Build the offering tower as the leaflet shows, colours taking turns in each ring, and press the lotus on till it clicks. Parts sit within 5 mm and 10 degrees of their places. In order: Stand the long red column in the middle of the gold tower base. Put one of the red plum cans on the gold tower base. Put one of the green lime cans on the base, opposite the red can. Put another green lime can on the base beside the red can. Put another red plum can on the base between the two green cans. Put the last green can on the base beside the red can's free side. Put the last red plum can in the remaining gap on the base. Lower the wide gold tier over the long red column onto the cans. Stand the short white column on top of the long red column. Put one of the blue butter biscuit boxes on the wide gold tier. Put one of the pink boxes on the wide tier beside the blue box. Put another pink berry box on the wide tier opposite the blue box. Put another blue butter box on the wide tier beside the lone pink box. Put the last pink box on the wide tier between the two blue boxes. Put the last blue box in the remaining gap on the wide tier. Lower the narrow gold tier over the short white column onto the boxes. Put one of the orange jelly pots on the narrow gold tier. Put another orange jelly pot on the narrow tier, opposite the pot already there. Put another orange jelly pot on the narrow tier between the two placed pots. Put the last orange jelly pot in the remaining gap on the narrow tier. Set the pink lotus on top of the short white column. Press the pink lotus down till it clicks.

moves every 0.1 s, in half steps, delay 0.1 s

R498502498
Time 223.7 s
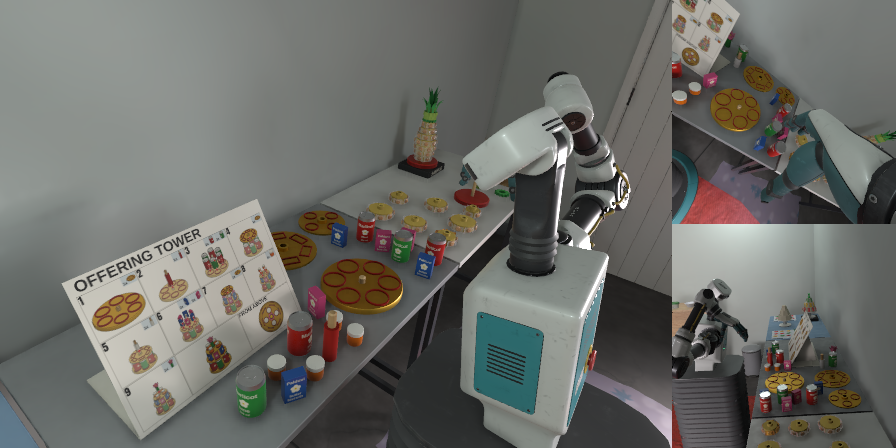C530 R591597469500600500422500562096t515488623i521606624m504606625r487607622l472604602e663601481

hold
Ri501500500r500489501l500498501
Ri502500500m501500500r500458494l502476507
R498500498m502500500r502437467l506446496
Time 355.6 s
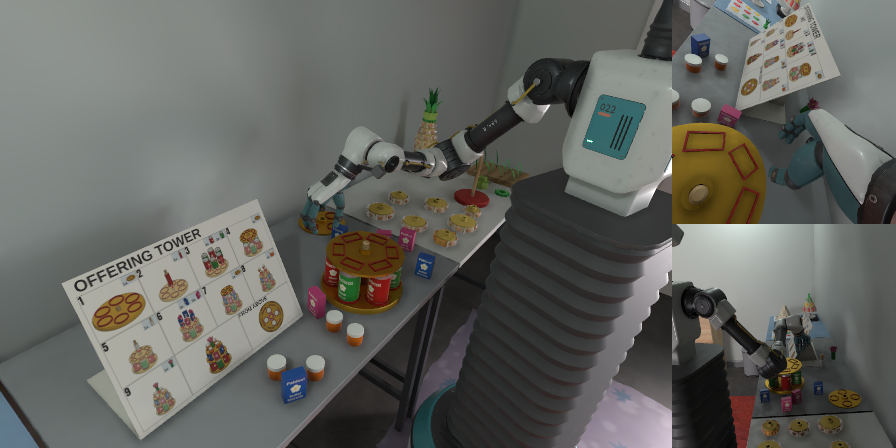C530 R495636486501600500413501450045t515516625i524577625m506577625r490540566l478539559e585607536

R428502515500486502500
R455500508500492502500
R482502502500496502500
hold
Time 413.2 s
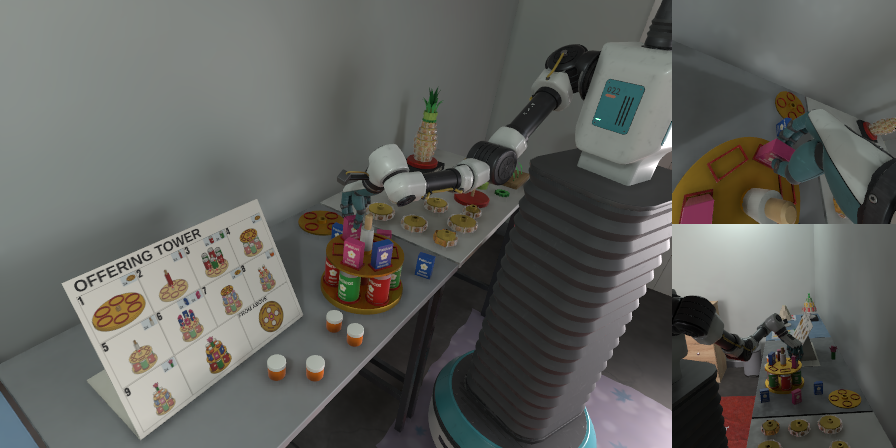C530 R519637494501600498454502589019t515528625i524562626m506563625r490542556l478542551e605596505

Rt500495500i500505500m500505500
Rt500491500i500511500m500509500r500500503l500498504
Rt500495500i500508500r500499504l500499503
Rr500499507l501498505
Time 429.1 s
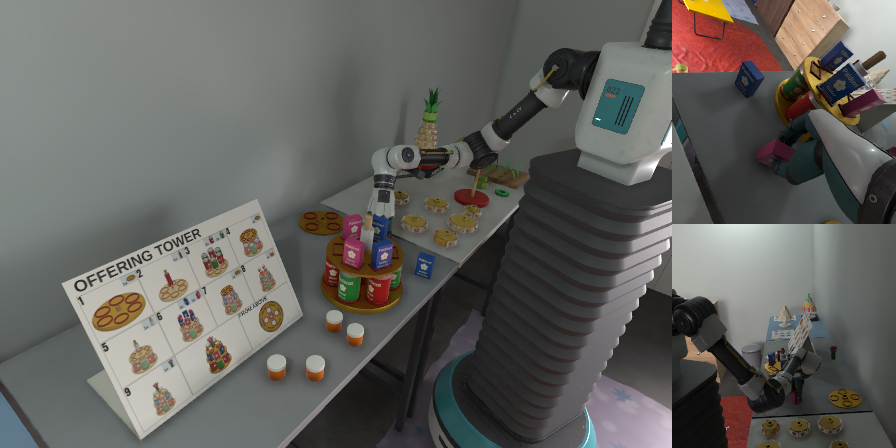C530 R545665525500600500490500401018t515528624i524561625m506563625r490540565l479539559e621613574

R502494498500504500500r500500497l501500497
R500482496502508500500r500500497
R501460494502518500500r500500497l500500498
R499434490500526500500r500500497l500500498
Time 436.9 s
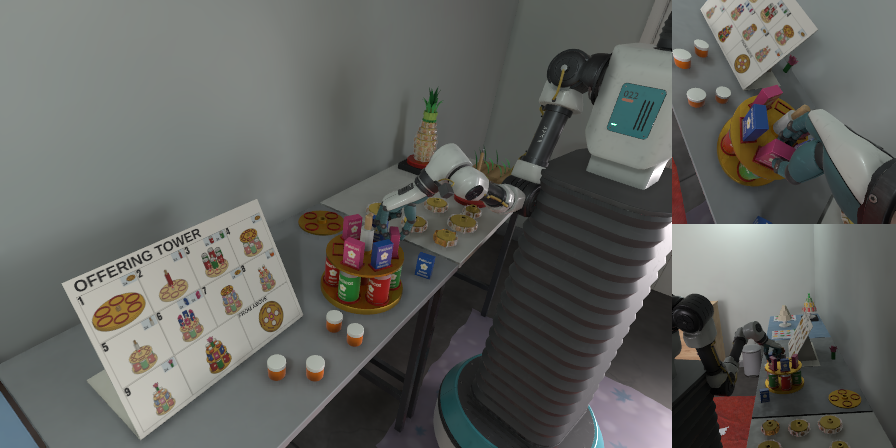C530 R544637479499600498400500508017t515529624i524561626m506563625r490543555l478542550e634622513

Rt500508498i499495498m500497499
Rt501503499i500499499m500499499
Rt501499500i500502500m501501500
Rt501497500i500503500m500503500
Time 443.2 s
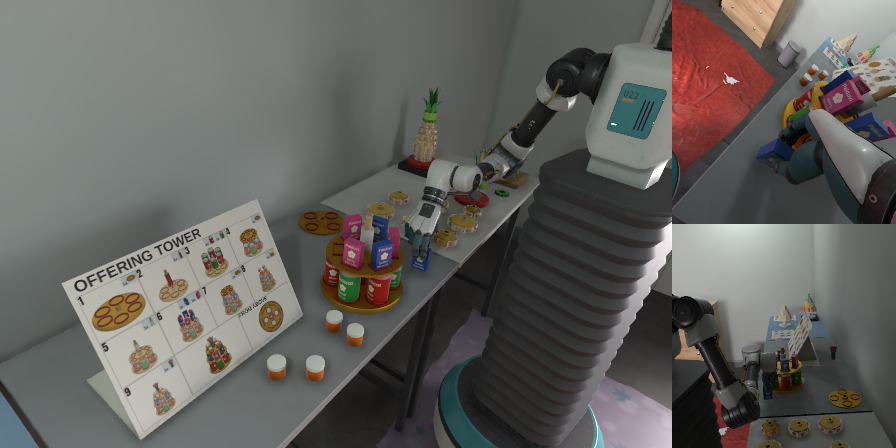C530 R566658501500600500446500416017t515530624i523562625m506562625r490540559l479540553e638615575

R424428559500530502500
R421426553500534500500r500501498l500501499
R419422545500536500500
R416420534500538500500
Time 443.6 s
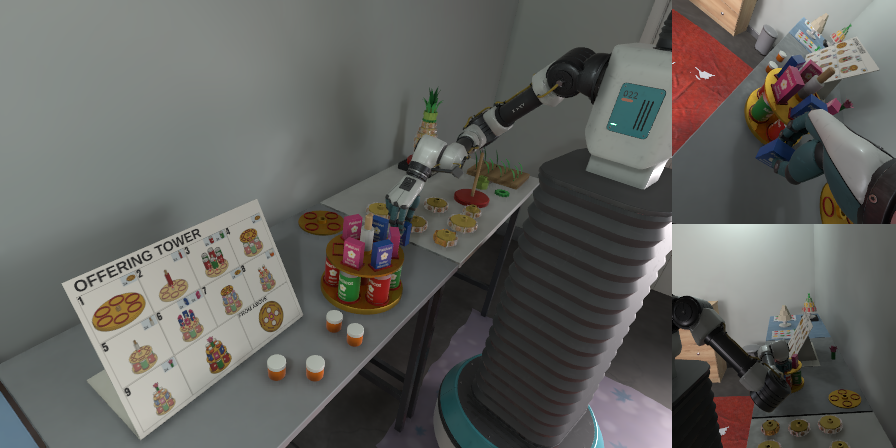C530 R551644511500600500429500429017t515530624i523562625m506562625r490542557l478541552e621595590

R416418522500540502500r499501499l500501499
R415416506500542502500
R416414492500542502500
R422420475500542500500
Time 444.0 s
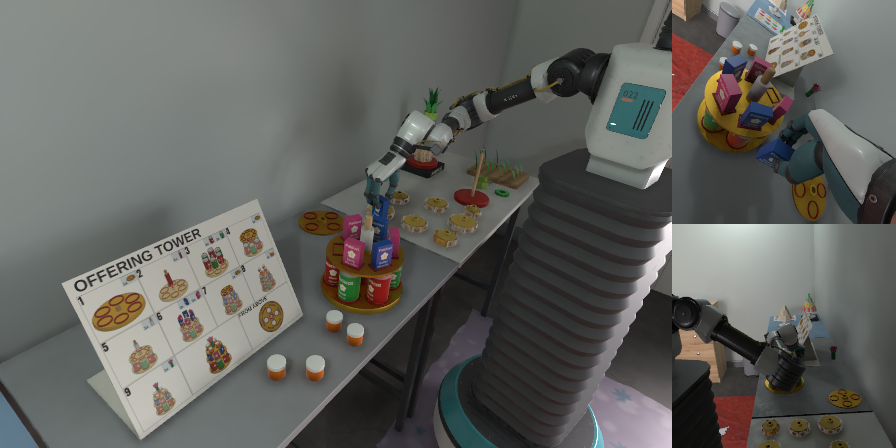C530 R534629514499600500413499450017t515530624i523562625m506562625r490542556l478542551e610591586

R428426459500542500500
R434436437500542500500
R439446422502542500500
R445466404502540500500
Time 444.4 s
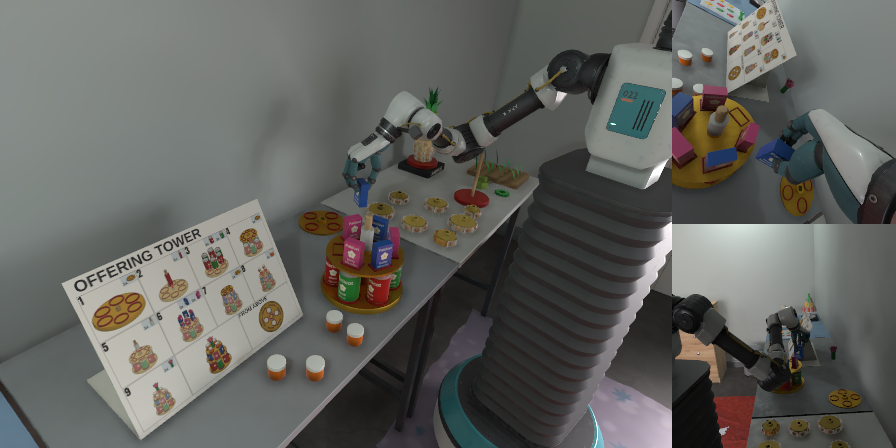C530 R520616504499600499403499475017t515530624i523562625m506562625r490542556l478542551e603607552

R452484395502538500500
R464514396502532500500
R473540407502528500500
R483572428502520502500
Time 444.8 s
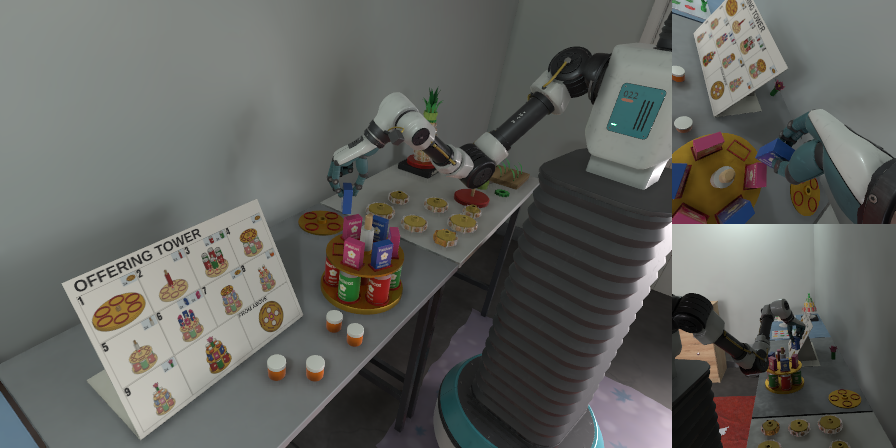C530 R512615488500600499400500496017t515530624i523562625m506562625r490542556l478542551e600606524

R489590447502514502500
R497588470
R501566486
R504536496
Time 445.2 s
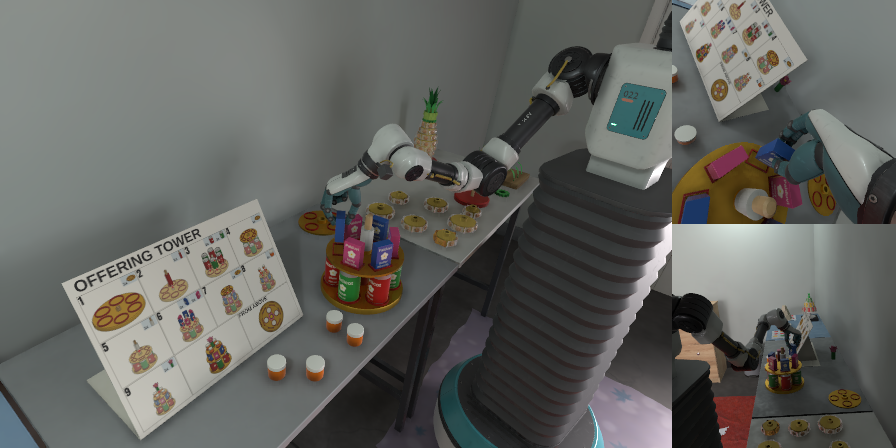C530 R510631479500600500400500504017t515530624i523562625m506562625r490542556l478542551e604607512

R504516498
R504504498
hold
hold
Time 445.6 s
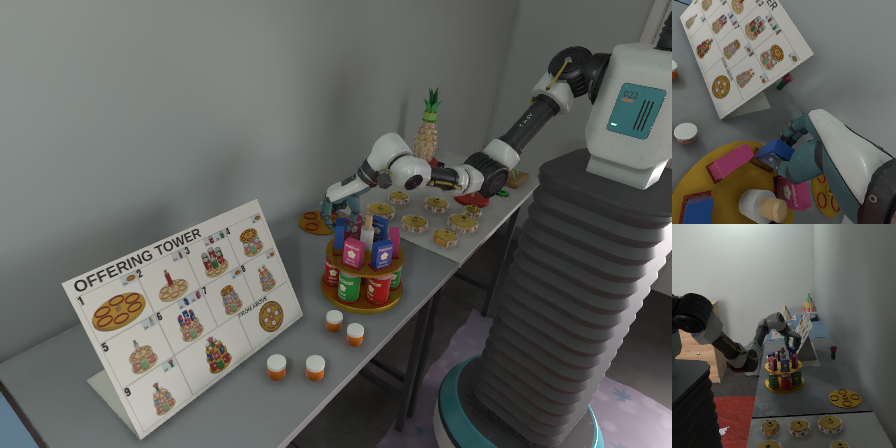C530 R510633479499600500400499504017t515530624i523562625m506562625r490542556l478542551e605608512

R506504501
R506510499502498500500t500511497r500501500
R506512499
R504510498
R502506500
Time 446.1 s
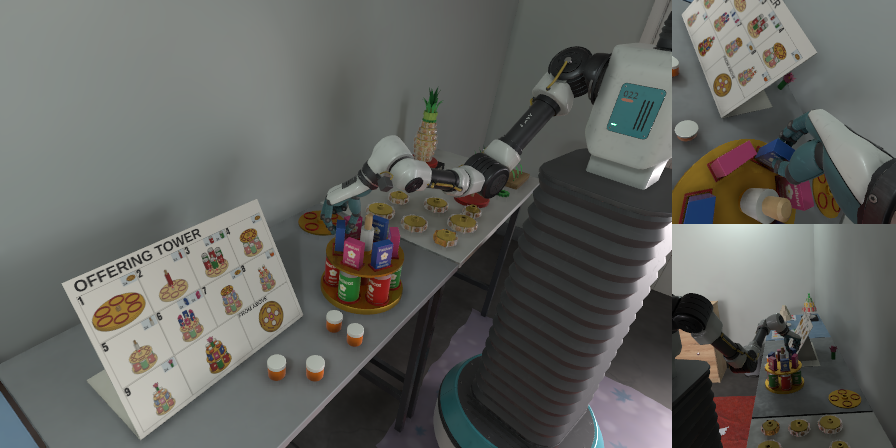C530 R510635479499600501400499503017t515530624i523562625m506562625r490543556l478542551e606608512

hold
hold
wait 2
R504500500500498500500
R504502500
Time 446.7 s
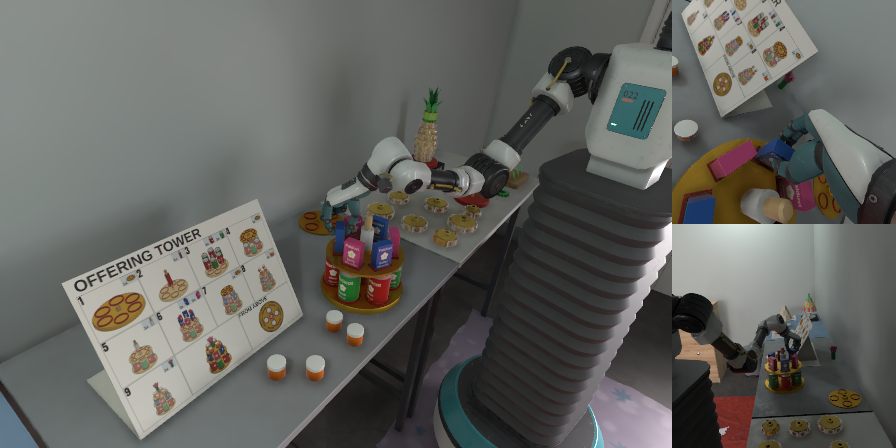C530 R510635479499600501400499503017t515530624i523562625m506562625r490543556l478542551e606608512

R504506500
R504508500
R504508500
R504506498
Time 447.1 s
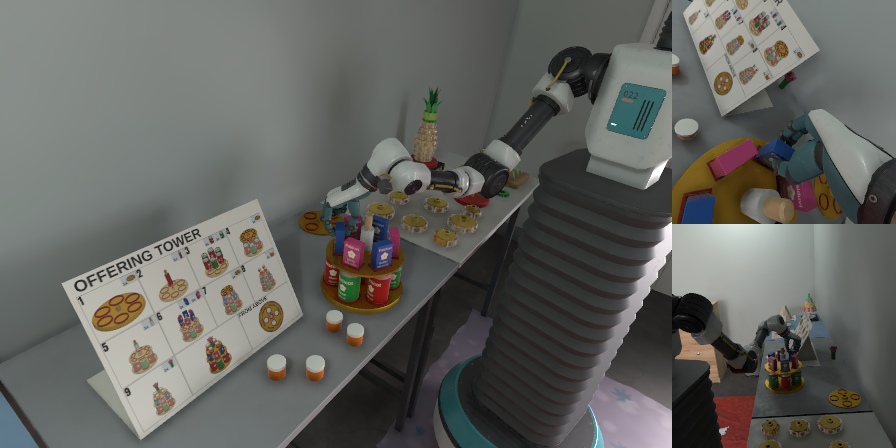C530 R510636479500600501400500502017t515530624i523562625m506562625r490543556l478542551e606608512

R504504498
hold
hold
Rt500508498i500496499m500496499
Rt500503500i500499500m500499500
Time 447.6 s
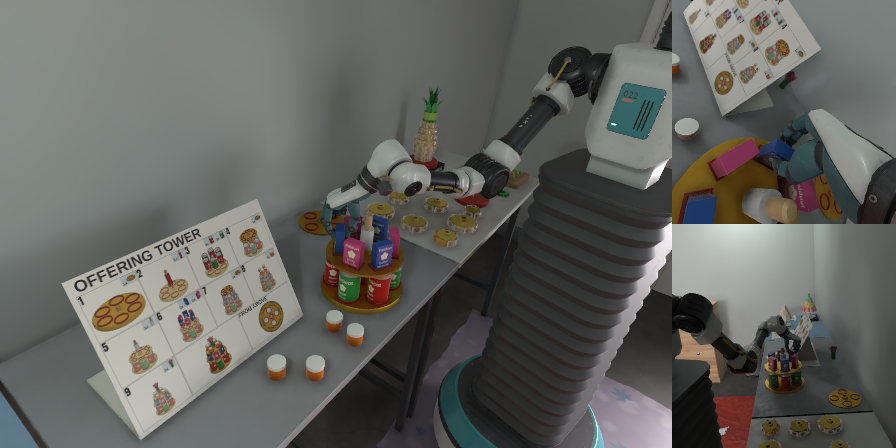C530 R510637479500600501400500502017t515530624i524562625m506562625r490543556l478542551e606608512

Rt500499500i500501500m500501500
Rt500497500i500503500m500503500
R502500500t500495500i500505500m500505500
Rt500491500i500510500m500511500r500498503l501498504
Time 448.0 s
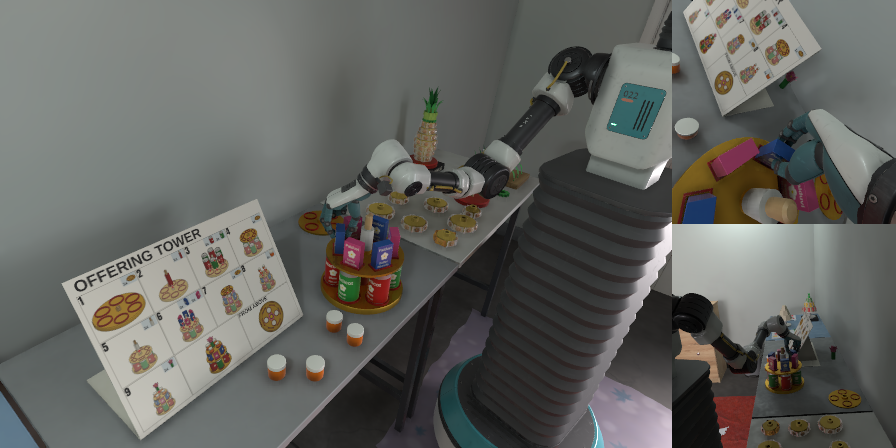C530 R510637479500600501400500502022t515527624i524564625m506564626r490543556l478542551e606608512

Rt500494500m500508500r500499503l500499503
Rr500498506l501498505
Rr500500504l500500503
Rr500500504l500500503
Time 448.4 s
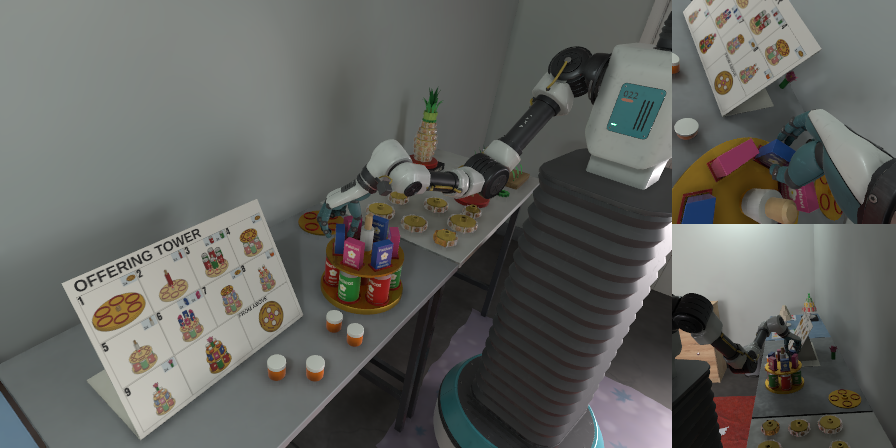C530 R510637479500600501400500502038t515520624i524573625m506573626r490541561l478540556e606608512

R504498500r500500502l500500502
R504484500r500500502
R504468504r500500502l501500501
R502446516500498502500l501500501
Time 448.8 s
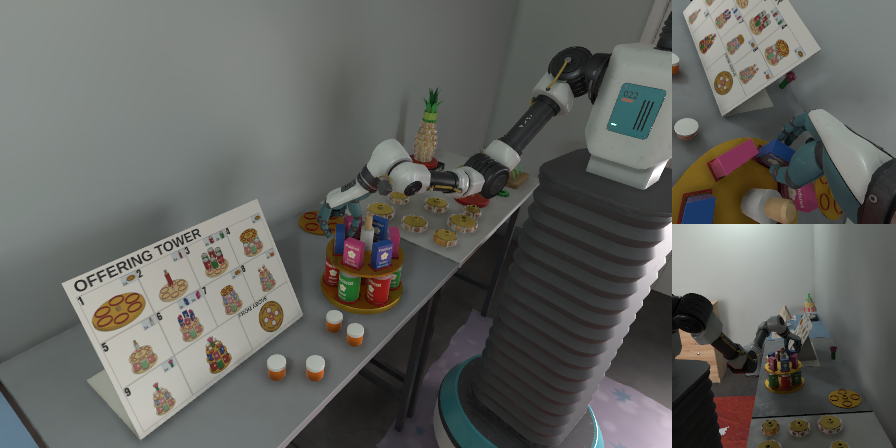C530 R510636479500600501400500502038t515520624i524573625m506573626r490541564l478540558e606608512

R499436532r500499501
R497446558500496500500r500499501l500499501
R492470580
R491500600500496500500
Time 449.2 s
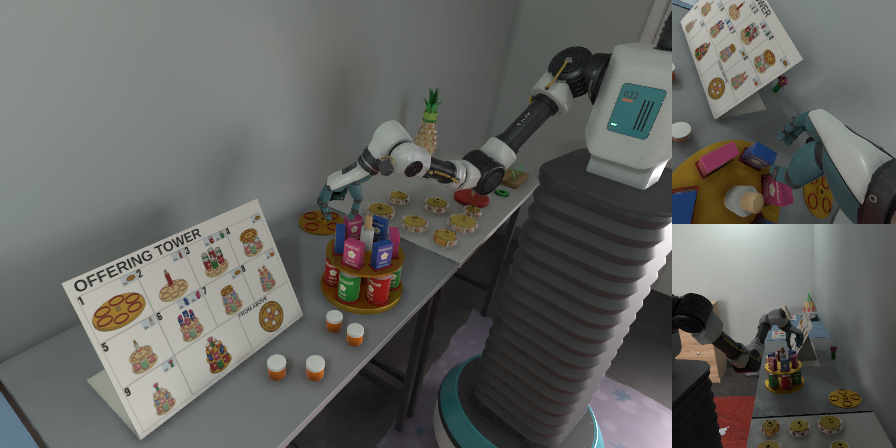C530 R509626484499600501400499501038t515520624i524573625m506573626r490540566l479539559e603607516

R488522609500494500500
R488538609
R490548610498494500500
R490554606498496500500
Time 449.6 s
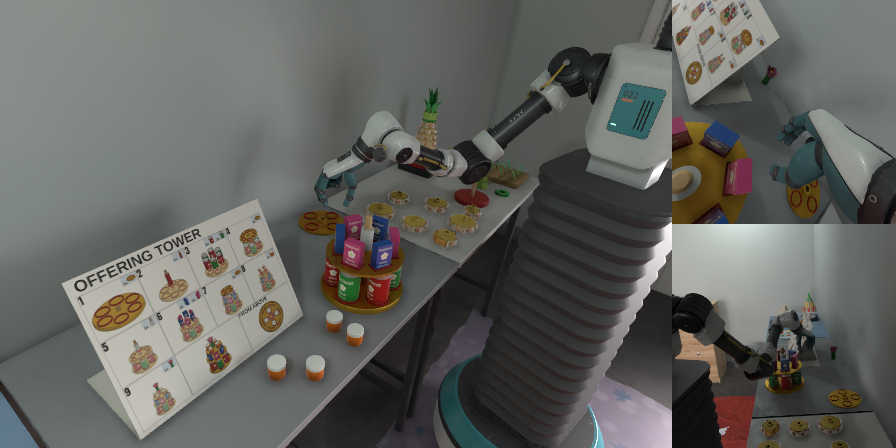C530 R506628504499600501400499498038t515520624i524573625m506573626r490540566l478539560e601608537

R490556606500494500500
R488560603500496500500
R490562602500494500500
R490564602
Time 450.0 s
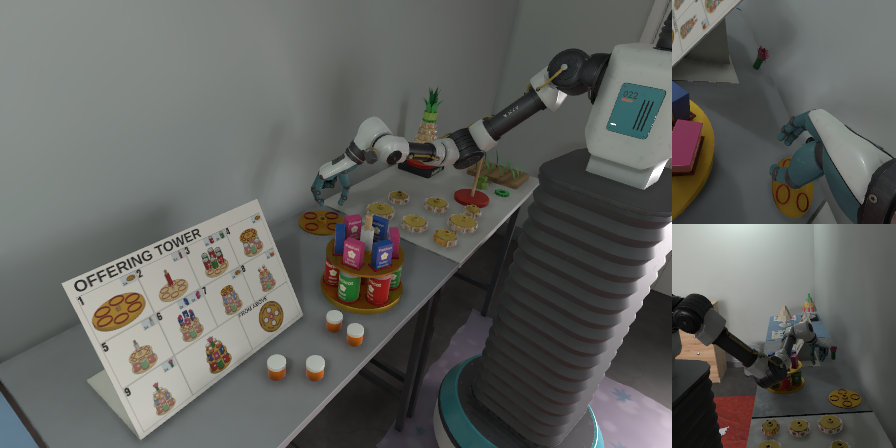C530 R504639523500600500400500494038t515520624i524573625m506573626r490540566l478539560e603605557

R490564602500496500500
R491564600500496502500
R491566600500494502500
R493568594
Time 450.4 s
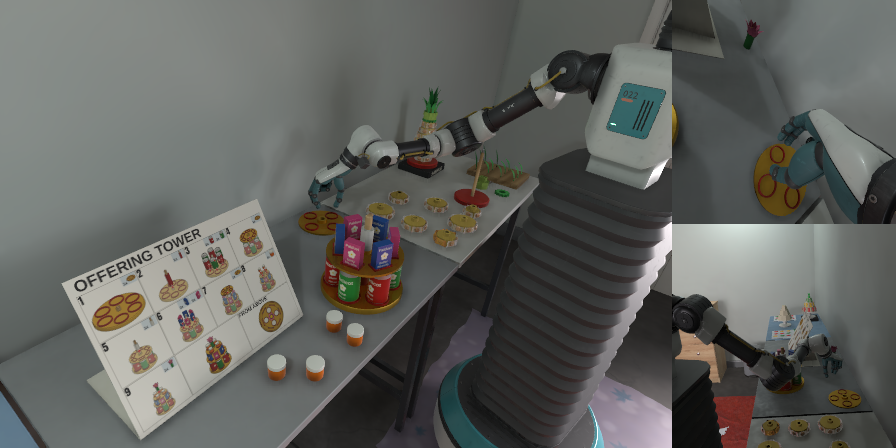C530 R501652545500600500400500491038t515520624i524573625m506573626r490540566l478539560e604600570

R494566586500496500500
R498556562
R500540538
R503522514
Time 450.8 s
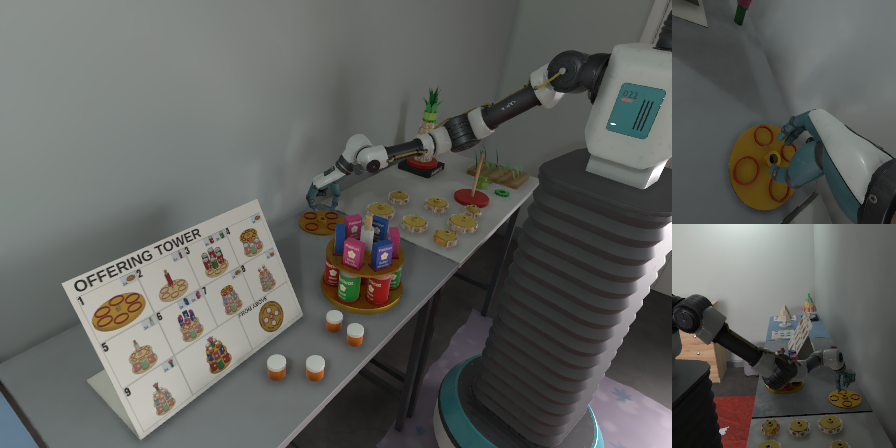C530 R499664559500600499401500488038t515520624i524573625m506573626r490540566l478539560e603599569

hold
hold
hold
hold
R506498501
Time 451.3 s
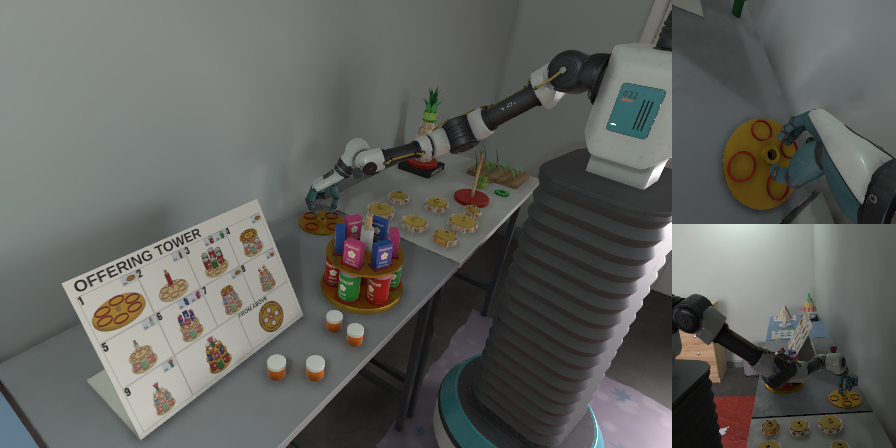C530 R498666561500600500401500488038t515520624i524573625m506573626r490540566l478539560e602599568

R506496501
hold
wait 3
R506502499
R506506499
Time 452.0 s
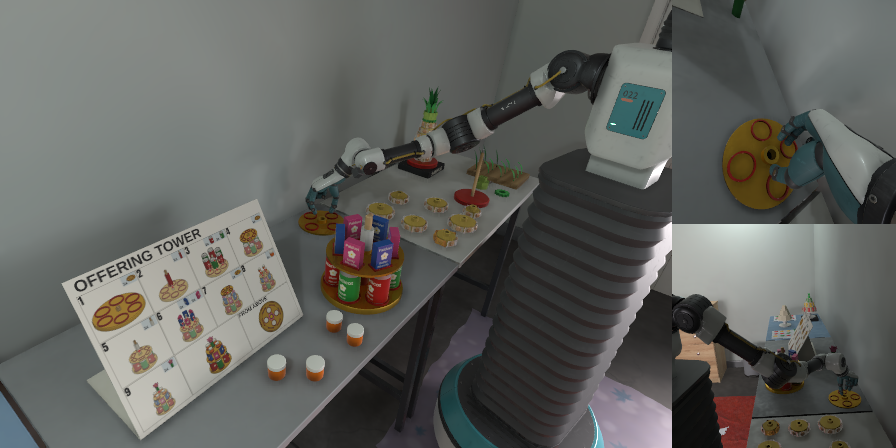C530 R498666561500600500401500488038t515520624i524573625m506573626r490540566l478539560e602599569

R506512497
R504512498
R506512499
R506510499
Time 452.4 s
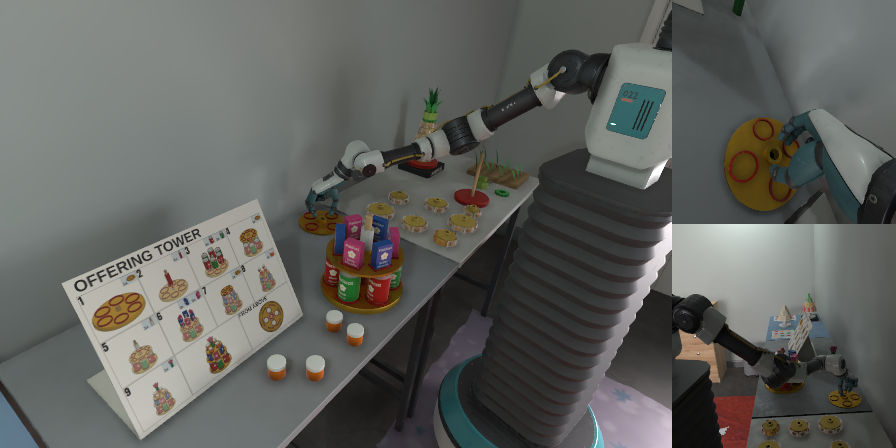C530 R498669561500600500401500488038t515520624i524573625m506573626r490540566l478539560e602600567

R506510499
R506510499
R506512499
R506512499
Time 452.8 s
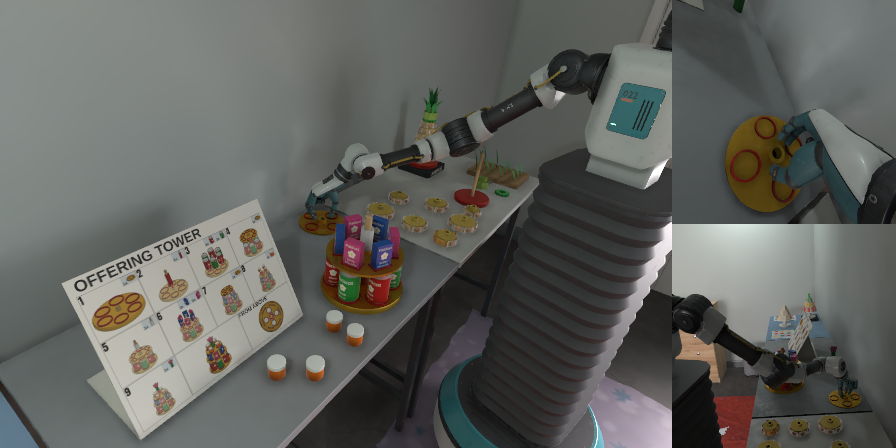C530 R498671560500600500401500488038t515520624i524573625m506573626r490540566l478539560e601600565

R506510501
R506510499
R508510499
R508510499
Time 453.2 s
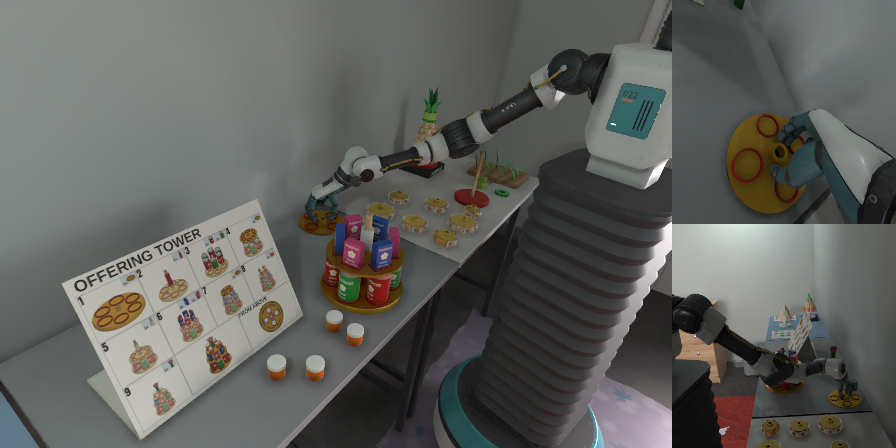C530 R498674560500600500401500488038t515520624i524573625m506573626r490540566l478539560e601601562

R508508499
R508498499m500501500
hold
hold
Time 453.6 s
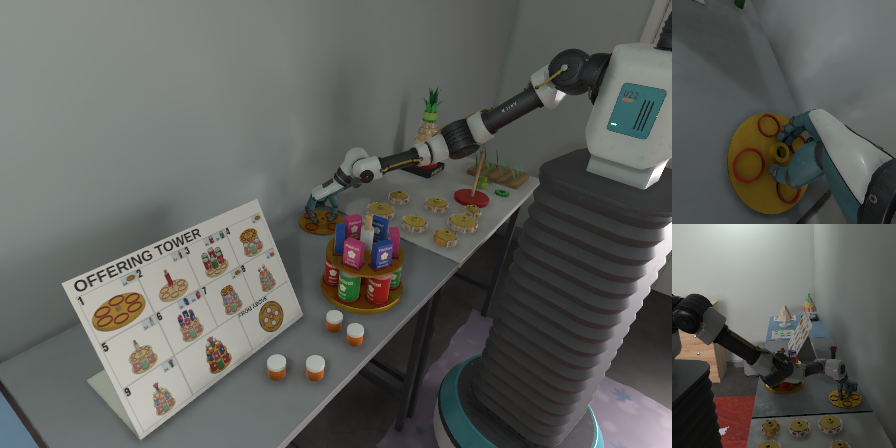C530 R498674560500600500401500488038t515520624i524573625m506573625r490540566l478539560e601601562

hold
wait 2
Rt500505500i500495500m500495500
hold
R506498501t500505500i500495500m500495500
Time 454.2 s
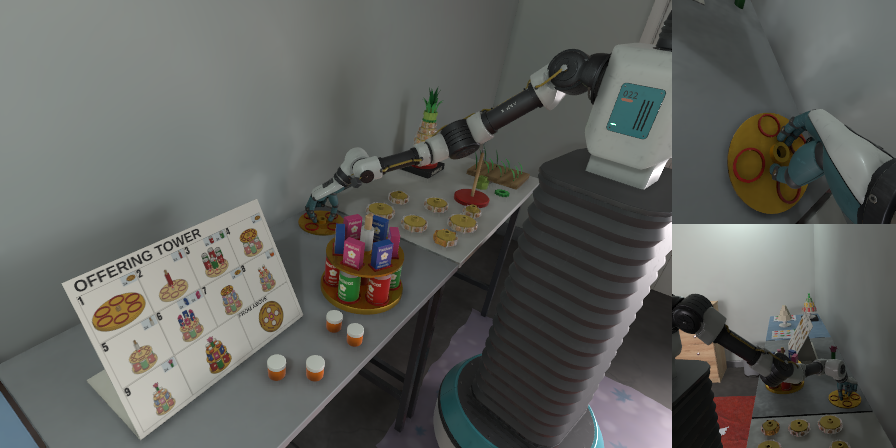C530 R498674560500600500401500488032t515522624i524569625m506570625r490540566l478539560e601601562

Rt500505500i500495500m500495500
Ri500499500m500495500
Rt500505500m500499500
Rt500504499i499496499m500498499
Rt501513496i499492498m500494497r500500498l501501498
Rt502520494i498488497m499489496r500500497
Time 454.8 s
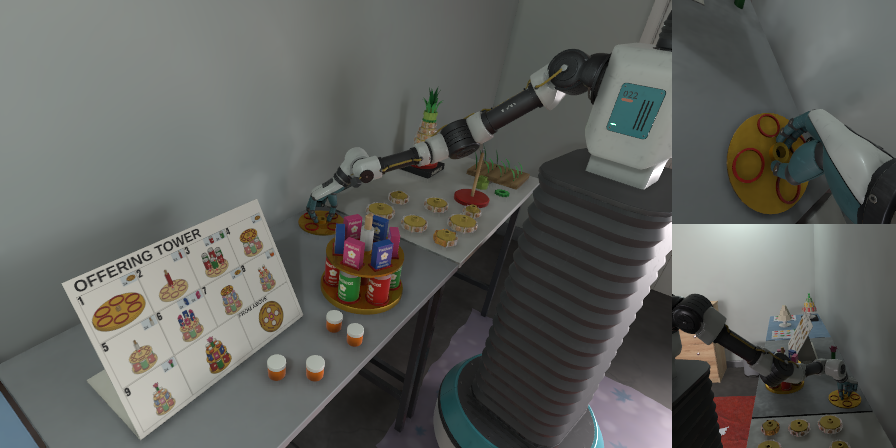C530 R498674560500600500401500488025t515526624i524567625m506567625r490540566l478539559e600601562

Rt502522493i498488497m499489496r500500497l501501497
R508496499t502522493r500500497
R508482497i499488496m500490496r500500497l500500498
R507464493r500500497l500500498
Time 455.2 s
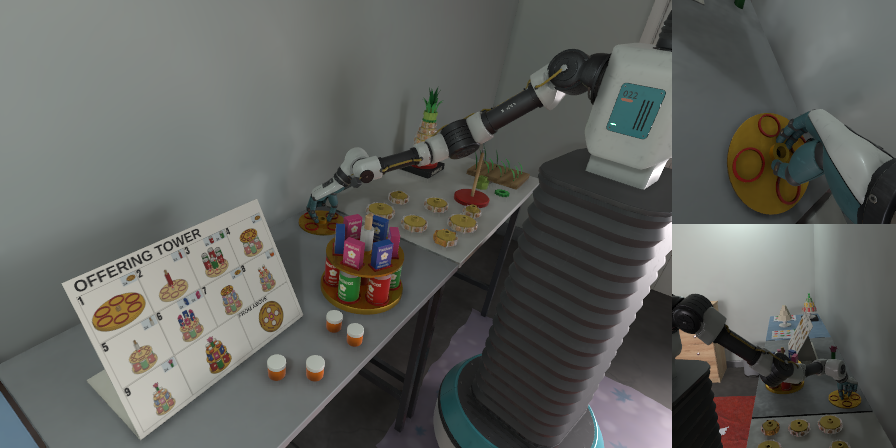C530 R499673560500600500401500488023t515527624i524566625m506565625r490540562l479540556e601601563

R508434481r500500497l500500498
R515412467498498500500
R523400450i498489497r500501497l500501498
R528400438500496500500
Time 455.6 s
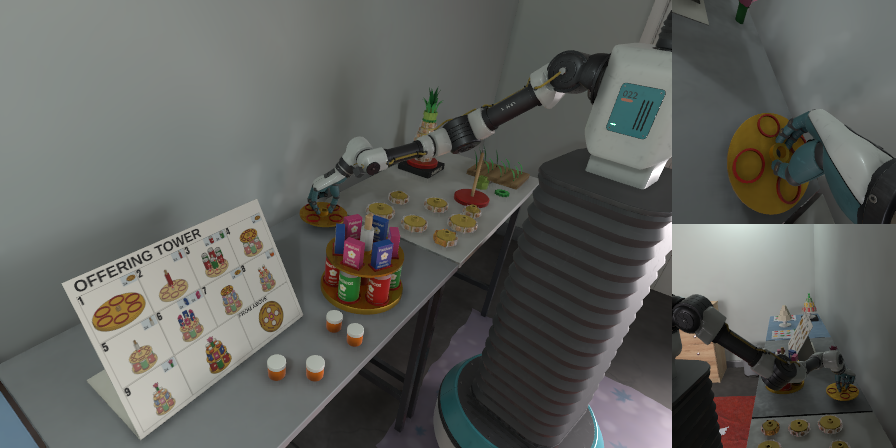C530 R500659555500600499401500488023t515527624i524565625m506565625r490540559l478540553e604598573

R531406425
R532412419500496500500r500501499l500501498
R534420413
R534424413500496500500
